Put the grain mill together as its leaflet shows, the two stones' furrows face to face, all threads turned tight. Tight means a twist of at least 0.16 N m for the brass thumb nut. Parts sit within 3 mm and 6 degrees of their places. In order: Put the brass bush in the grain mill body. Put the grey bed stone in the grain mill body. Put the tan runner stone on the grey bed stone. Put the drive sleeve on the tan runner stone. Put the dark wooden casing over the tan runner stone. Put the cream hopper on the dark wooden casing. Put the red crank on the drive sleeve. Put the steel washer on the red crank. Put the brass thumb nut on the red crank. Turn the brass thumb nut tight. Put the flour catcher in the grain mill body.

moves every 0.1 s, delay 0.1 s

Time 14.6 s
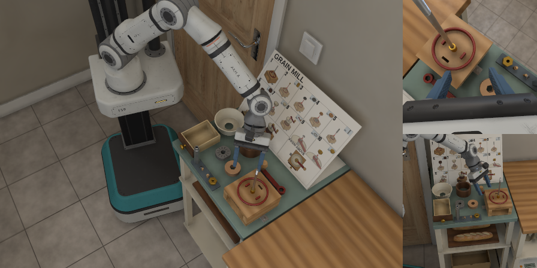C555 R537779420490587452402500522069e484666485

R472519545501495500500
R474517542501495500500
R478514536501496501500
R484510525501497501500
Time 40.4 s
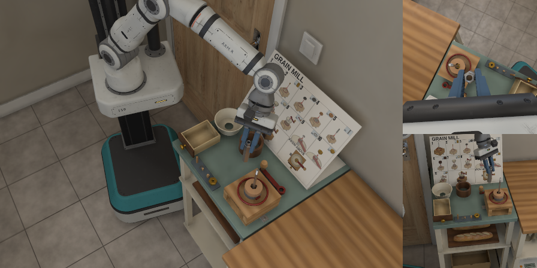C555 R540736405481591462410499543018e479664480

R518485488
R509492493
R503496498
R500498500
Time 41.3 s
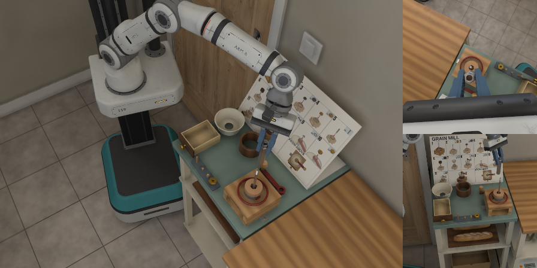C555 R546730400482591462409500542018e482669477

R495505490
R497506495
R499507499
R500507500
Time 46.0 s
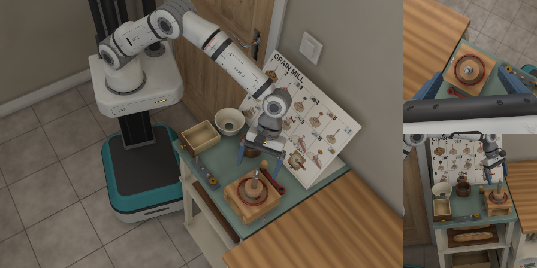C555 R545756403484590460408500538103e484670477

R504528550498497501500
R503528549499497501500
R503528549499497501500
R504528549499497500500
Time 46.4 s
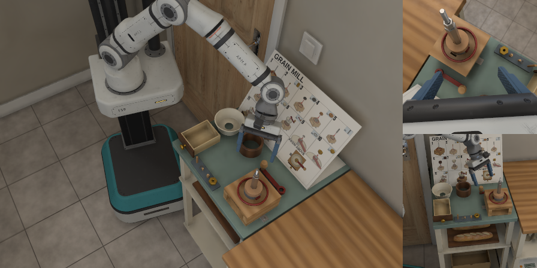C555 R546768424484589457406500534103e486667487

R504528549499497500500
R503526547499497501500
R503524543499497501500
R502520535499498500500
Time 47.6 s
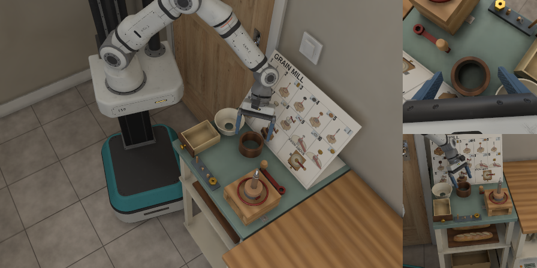C555 R548784451487587453404500528103e493668498

R500513500
R500516499
R500517499
R500516500
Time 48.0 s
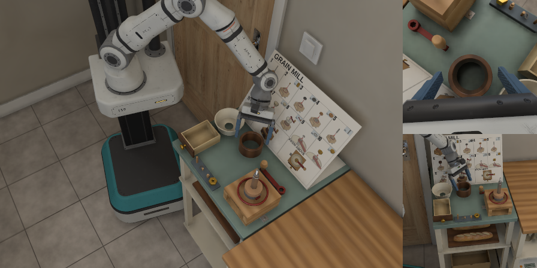C555 R548790451487587453404500528103e496672497

R500513501
R500509501
R500505500
hold
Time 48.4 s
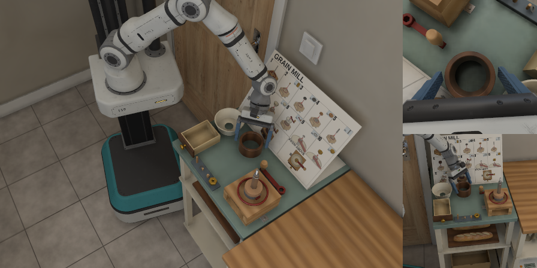C555 R548795451487587453404500528103e498674496

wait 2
R500500500500500500460
R500500500500500500460
R500500500500500500460
R500499500500500500460
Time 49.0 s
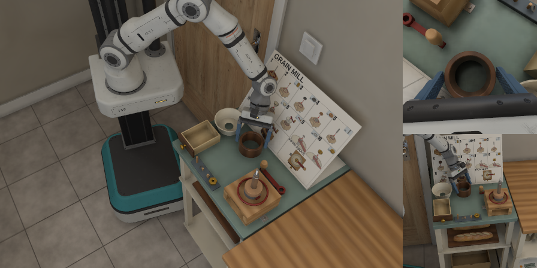C555 R548795451487587453404500528090e498674496

R500499500500500500490
R500499500500500500490
R500496500500500500490
R500491500
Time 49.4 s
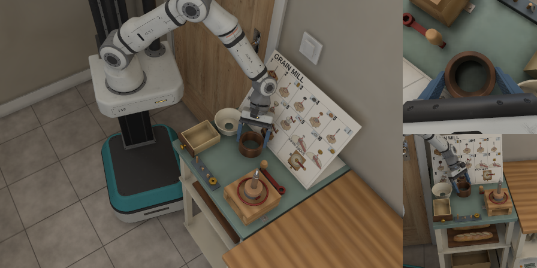C555 R549794451487587453404500528089e498674496

R499480499
R499468498
R500457494
R499451488
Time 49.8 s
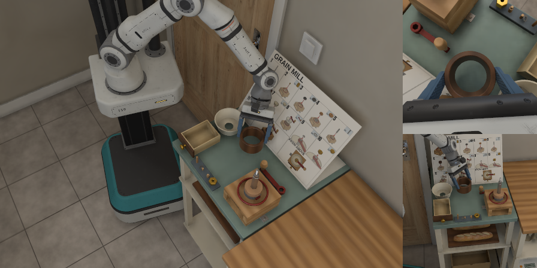C555 R548782450487587453404500528089e492667498

R499450481
R498453475
R498456470
R497460465
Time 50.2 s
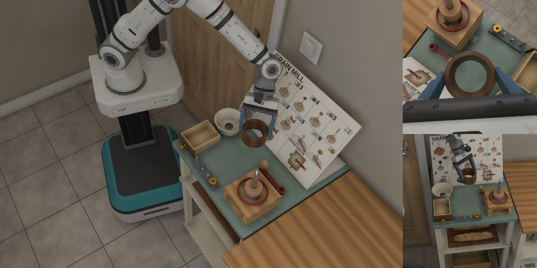C555 R548761440487588454404500528089e483661496

R497463460
R497466457
R497468456
R497468457
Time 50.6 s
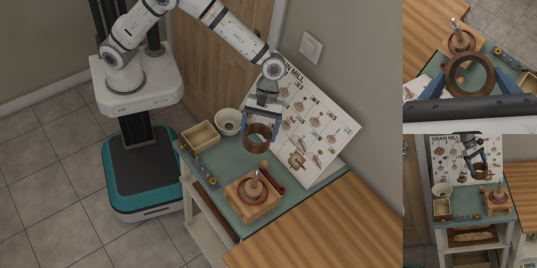C555 R546746422486588454404500528089e479660490

R497469456
R496470456500501500500
R496479458
R497495462
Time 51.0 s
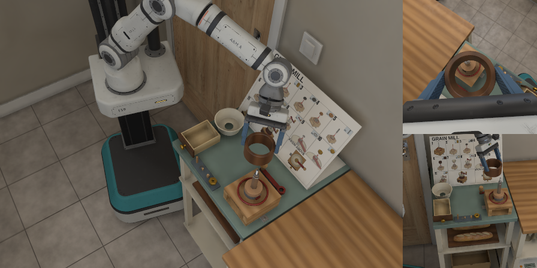C555 R545734403486588454404500529089e479663482

R498508473
R499513487
R500509497
R500504501
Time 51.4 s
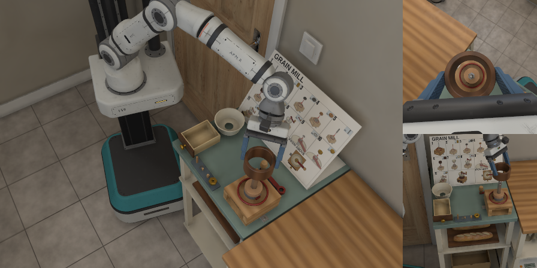C555 R544738396486588454404500529089e481667477

hold
R500500501
hold
hold
R500505500
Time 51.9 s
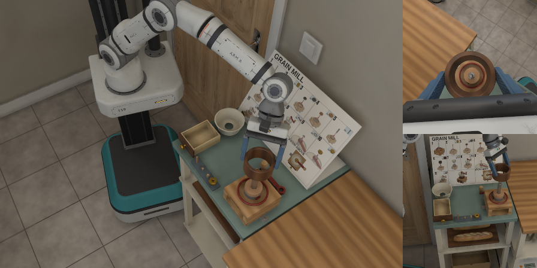C555 R545739396486588454404500529089e481667477

R500511500
R500522501
R499530501
R499535500
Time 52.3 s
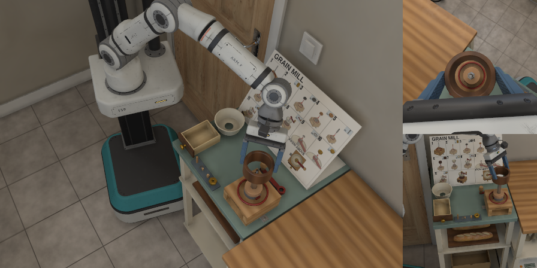C555 R544747396486588454404500529089e482669476

R500537500
R500538501
R500537501
R499536501
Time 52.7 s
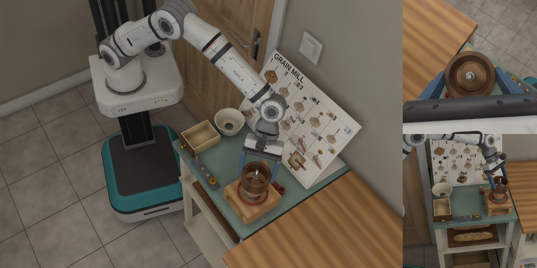C555 R545764396486588454404500529089e486673474

R500532500
R500524500
R500517501
R499511501
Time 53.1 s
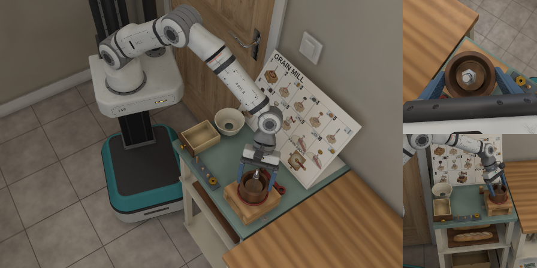C555 R545775396486588454404500529089e489678471

R500508500
hold
R500501500
hold
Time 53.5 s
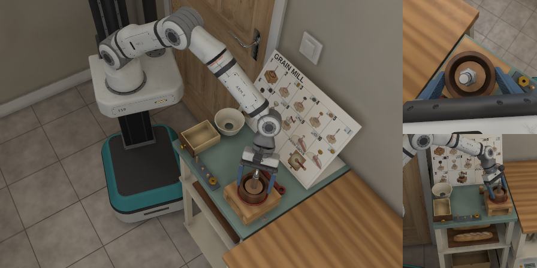C555 R545777396486587454404500529089e489678471

hold
R499500500500500500513
hold
hold
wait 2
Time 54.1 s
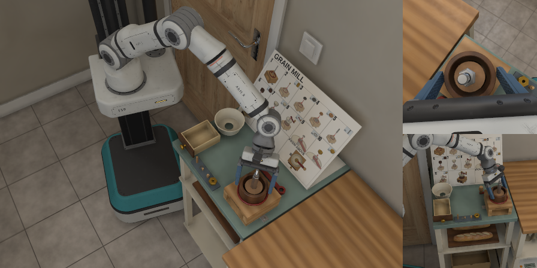C555 R544777396486587454404500529102e489678471

hold
R500497500
R500491500
R502484506
R505477517
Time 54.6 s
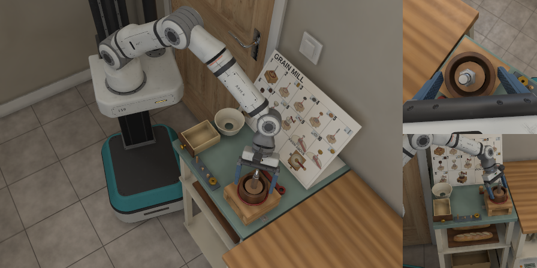C555 R544775396486587454404500529102e488677472

R506479530501500501500
R504491543503502503500
R502503550505503504500
R499511552506504505500
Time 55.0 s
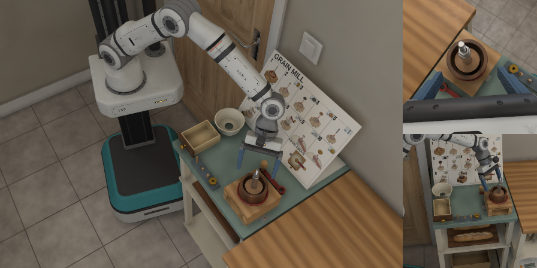C555 R546769411483588456405497530102e488671481

R497514552507505506500
R497515552507505506500
R497515551507505505500
R497515552507505505500
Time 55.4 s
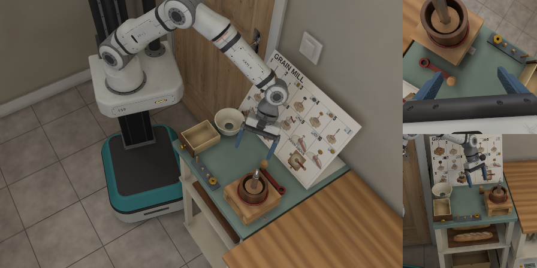C555 R545775433474590466408486535102e492671488

R497515552508505505500
R497516552508505505500
R497514548507505505500
R497512543506504504500
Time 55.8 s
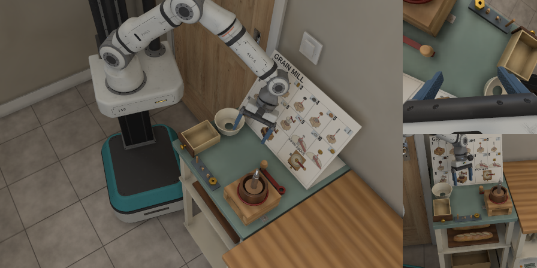C555 R544781455465591478412476540102e496672494

R498510534505503503500
R499507523504503502500
R500504512
R500501504
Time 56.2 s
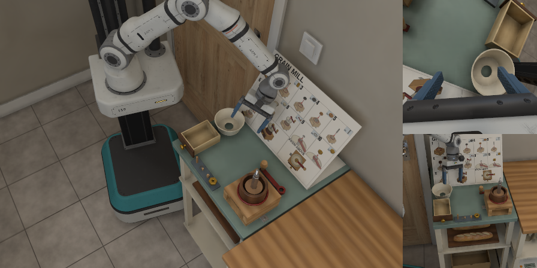C555 R543785468460591485415470542102e498674497

hold
hold
hold
R499502500500500500460
R499504501500500500460
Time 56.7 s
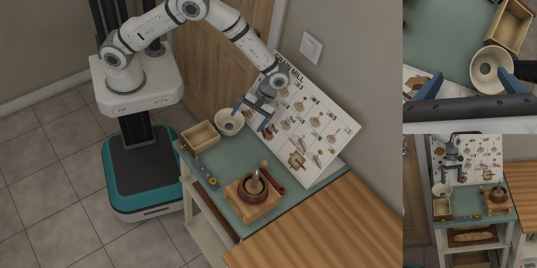C555 R543785469460591485415470542102e498674497

R498505501500500501460
R498506501
R498508502500500500460
R497511502500500499460
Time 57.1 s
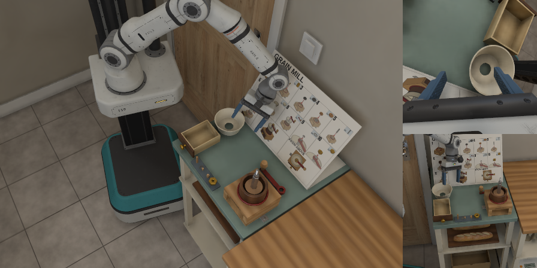C555 R542788469460590485415469542079e499675497

R496514502500500500460
R495515502500500500462
R496514502
R496510502
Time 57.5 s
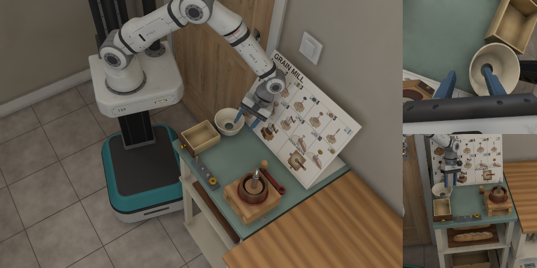C555 R541794470460590485415469542043e501677497

R498506501
hold
hold
hold
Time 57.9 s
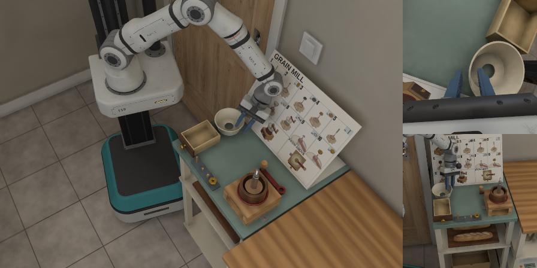C555 R540796470460590485415469542028e501677497

R500499500500500500472
hold
hold
hold
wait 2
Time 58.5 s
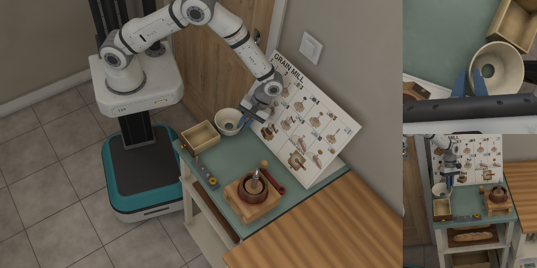C555 R540796470460590485415469542005e501677497

hold
hold
R500497500
R500491500
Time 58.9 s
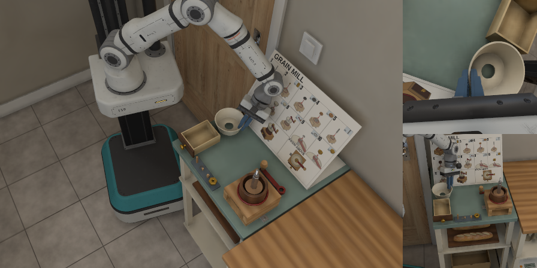C555 R540796470460591485415469542004e501677497

R500480499
R501468496500499500500
R503460490500496500500
R504456481500493501500
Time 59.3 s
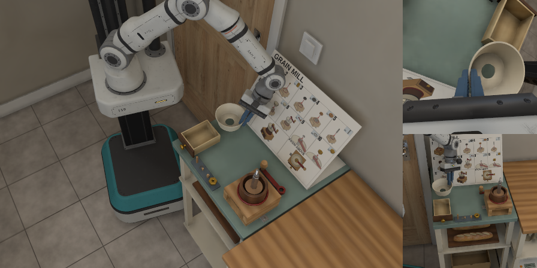C555 R541784468461591484413470540004e496671498

R506457472500490501500
R508462463500487500500
R509467459500486500500
R510468457500485500500
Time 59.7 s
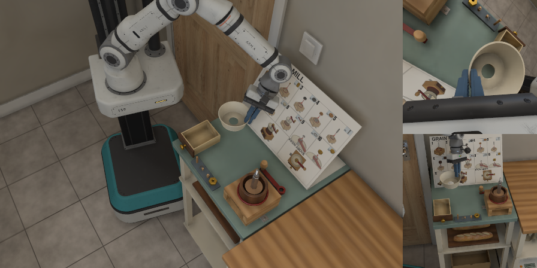C555 R544767454464591478408469524004e490667495

R510469457500484500500
R510469458500484500500
R510469457499485500500
R510469457499485500500
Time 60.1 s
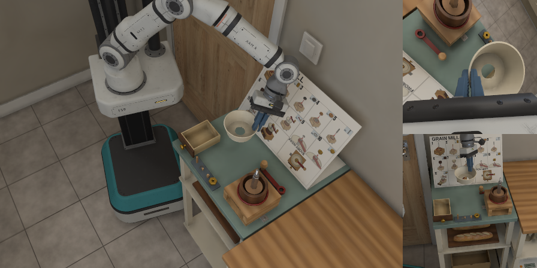C555 R548753435470591470405469502004e488667489

R510469457500484500500
R510469457500484500500
R510469457500485500500
R510470457499485500500
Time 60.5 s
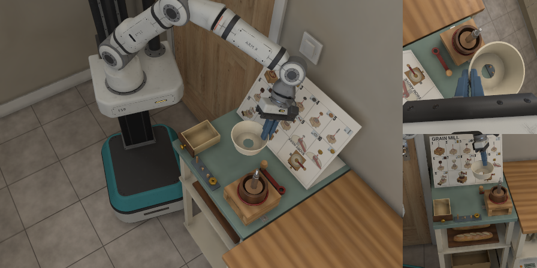C555 R553740417478591464407469480004e487669483

R509481459499485500500
R508498465500487500500
R506510477500491500500
R503514489
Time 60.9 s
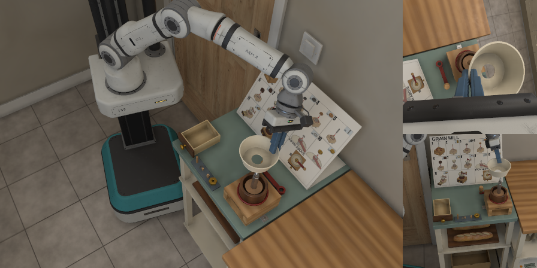C555 R556737402484591461412469463004e489674476

R500510498
hold
hold
hold
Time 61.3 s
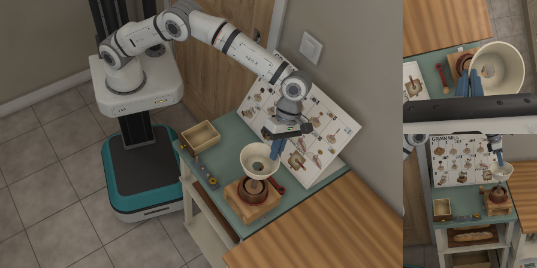C555 R556740401485591460413469462004e489675476

R501505500
R502511500
R501522500
R500531500
R500536500
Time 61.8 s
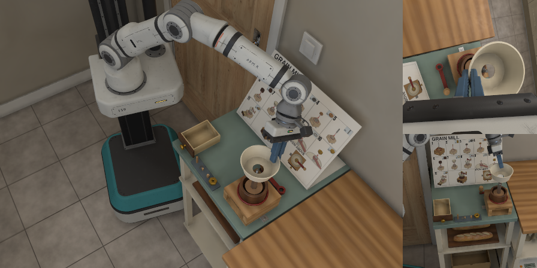C555 R557747401485591460413469463004e491677475

R500536500
R500533501
R500527501
R500518500
